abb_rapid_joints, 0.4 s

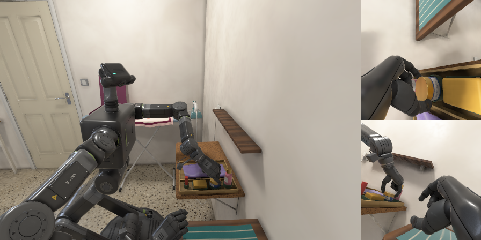R joints 48 96 -100 109 -128 -62 -157, 346 -347 79, 59 64 -49, 49 19 85, 21, tips 15 22 124, 15 72 125, 6 43 74, -10 40 66, -21 39 60. L joints 96 1 -108 89 42 -60 43, 523 -120 54, 41 28 -87, -57 82 0, 30, tips 14 -16 124, 15 -77 125, 6 -45 63, -10 -42 56, -22 -42 51. Torso joints 246. Base. Camera 339 -771 643, 2 93 -36, 100 -3 -2
T_ROB_R: MoveAbsJ [48.3,96.1,-99.7,109.3,-128.2,-62.0,-157.5], vmax, fine, tool0;
T_ROB_R: g_MoveTo 20.9;
T_ROB_R: Set_thumb [15.2,22.0,124.1];
T_ROB_R: Set_index [15.2,72.4,125.4];
T_ROB_R: Set_middle [6.1,43.2,74.0];
T_ROB_R: Set_ring [-10.0,40.5,66.2];
T_ROB_R: Set_little [-21.0,39.2,59.8];
T_ROB_L: MoveAbsJ [95.8,0.8,-107.9,88.5,42.5,-59.9,43.3], vmax, fine, tool0;
T_ROB_L: g_MoveTo 30.3;
T_ROB_L: Set_thumb [13.7,-15.6,124.2];
T_ROB_L: Set_index [14.6,-77.1,125.4];
T_ROB_L: Set_middle [6.3,-44.8,62.8];
T_ROB_L: Set_ring [-10.3,-42.4,56.0];
T_ROB_L: Set_little [-21.9,-41.7,51.0];
Set_torso [246.3];
Set_base [0.0,0.0,0.0];

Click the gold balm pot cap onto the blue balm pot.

T_ROB_R: g_MoveTo 20.8;
T_ROB_R: Set_thumb [15.3,21.3,124.2];
T_ROB_R: Set_index [14.9,72.2,125.3];
T_ROB_R: Set_middle [6.1,43.4,74.2];
T_ROB_R: Set_ring [-10.0,40.5,65.5];
T_ROB_R: Set_little [-20.7,39.3,59.9];
T_ROB_L: MoveAbsJ [95.7,0.7,-107.9,88.4,42.5,-59.7,43.2], vmax, fine, tool0;
T_ROB_L: g_MoveTo 34.7;
T_ROB_L: Set_thumb [13.6,-12.3,124.4];
T_ROB_L: Set_index [14.5,-80.6,125.6];
T_ROB_L: Set_middle [6.3,-44.9,62.7];
T_ROB_L: Set_ring [-10.5,-42.1,56.2];
T_ROB_L: Set_little [-21.3,-40.8,51.5];
Set_base [0.1,0.1,0.0];
